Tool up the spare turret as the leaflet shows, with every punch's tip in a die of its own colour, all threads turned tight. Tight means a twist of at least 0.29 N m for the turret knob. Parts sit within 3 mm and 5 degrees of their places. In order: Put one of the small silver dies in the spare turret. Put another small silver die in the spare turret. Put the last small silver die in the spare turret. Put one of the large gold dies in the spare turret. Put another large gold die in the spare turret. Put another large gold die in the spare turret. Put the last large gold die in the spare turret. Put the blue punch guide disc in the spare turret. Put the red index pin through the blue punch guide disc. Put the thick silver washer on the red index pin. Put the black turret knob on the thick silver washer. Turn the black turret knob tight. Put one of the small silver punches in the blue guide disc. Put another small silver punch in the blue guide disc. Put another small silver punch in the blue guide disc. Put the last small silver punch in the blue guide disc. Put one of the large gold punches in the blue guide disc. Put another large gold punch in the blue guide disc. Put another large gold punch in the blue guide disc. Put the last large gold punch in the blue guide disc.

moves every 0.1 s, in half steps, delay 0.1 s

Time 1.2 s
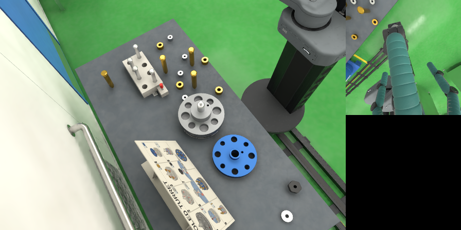C564 R532675496500600500450500587128e589609485

hold
R489510501500504500500
R474524502500510500460
R455544502500518500460
R444564504500524500460
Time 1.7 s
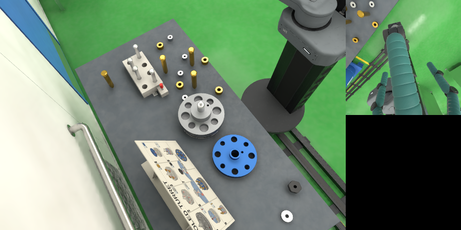C564 R529678496500600500455500589126e587609485

R437578506500528500460
R435584505501530503460
R435586505501532503460
R433586505501532503460
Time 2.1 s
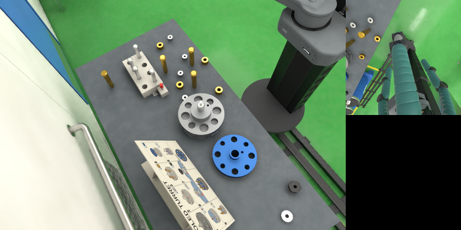C564 R515695497501600500475501597093e573612486

R432586507501530504461
R433586505501530504500
R435586505501530504500
R435586505501530503500
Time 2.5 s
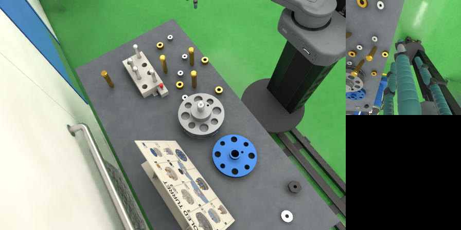C564 R501714498501600500498500600057e556618487

R433586505501532503500
R432588507501532503500
R434588507501530504500
R435588505501530504500
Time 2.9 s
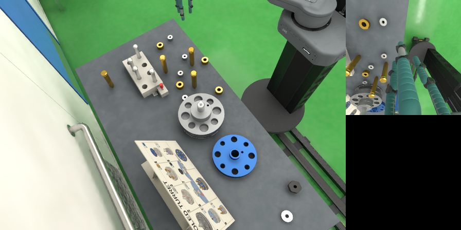C564 R487733499502600500521500598050e539630488

R437588506501530504500
R437590506501530503500
R439588505501530503500
R446586505501530503500
